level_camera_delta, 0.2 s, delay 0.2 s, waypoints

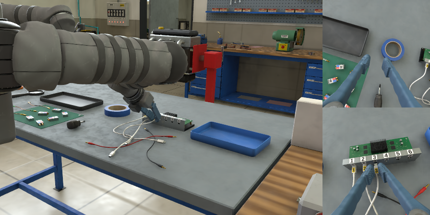R -16 378 1162, 42 68 60, 82 0 -57, 9. L -297 235 1287, 22 84 49, 90 2 -43, 30. Camera 1282, 1 28 96, 100 -2 0

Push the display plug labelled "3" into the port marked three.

R500500500499500500491 L500500500
